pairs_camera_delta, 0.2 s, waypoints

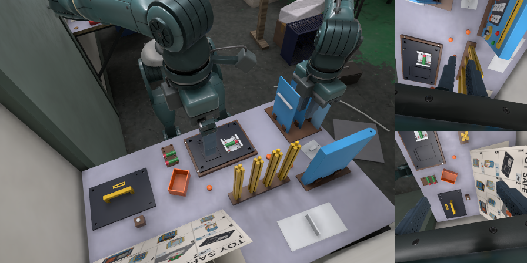R 1 -13 446, 10 58 81, 35 74 -57, 110. L 283 -56 611, 10 58 81, 38 73 -57, 18. Base. Camera 768, -10 -58 -81

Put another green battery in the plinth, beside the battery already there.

R: position x=+0 y=+0 z=+0 rotation rx=-0.1 ry=-0.5 rz=+0.0 | L: position x=-1 y=-1 z=-1 rotation rx=+0.0 ry=+0.2 rz=+0.1 | base forward=+25 left=+26 turn_left=+0.4
